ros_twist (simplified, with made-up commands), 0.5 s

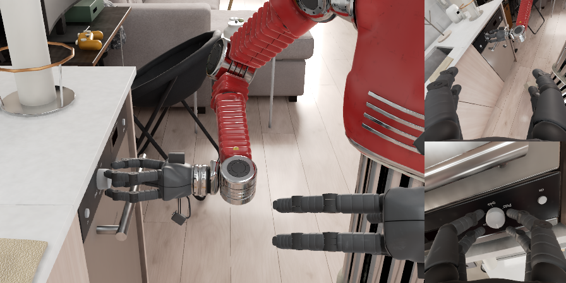R 377 -459 802, 71 -71 0, 68 68 27, 39, tips 18 -27 147, 18 28 146, -18 28 146, -18 -28 146. L 395 30 977, -1 -84 -53, -87 28 -41, 126, tips 18 74 147, 18 -74 147, -18 -74 147, -18 74 147. Camera 792 253 1329, -60 -64 -49, -72 69 -1

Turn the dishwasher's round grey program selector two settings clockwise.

right_twist: {linear: {x: 0.018, y: -0.018, z: 0.000}, angular: {x: 0.00, y: 0.00, z: 0.00}}
right_gripper: {position: 0.022}
right_thumb: {thumb_x: 0.000, thumb_y: 0.016, thumb_z: 0.000}
right_index: {index_x: 0.000, index_y: -0.010, index_z: 0.000}
right_middle: {middle_x: 0.000, middle_y: -0.010, middle_z: 0.000}
right_ring: {ring_x: 0.000, ring_y: 0.010, ring_z: 0.000}
left_twist: {linear: {x: 0.000, y: 0.000, z: 0.000}, angular: {x: 0.00, y: 0.00, z: 0.00}}
left_gripper: {position: 0.126}
left_thumb: {thumb_x: 0.000, thumb_y: 0.000, thumb_z: 0.000}
left_index: {index_x: 0.000, index_y: 0.000, index_z: 0.000}
left_middle: {middle_x: 0.000, middle_y: 0.000, middle_z: 0.000}
left_ring: {ring_x: 0.000, ring_y: 0.000, ring_z: 0.000}
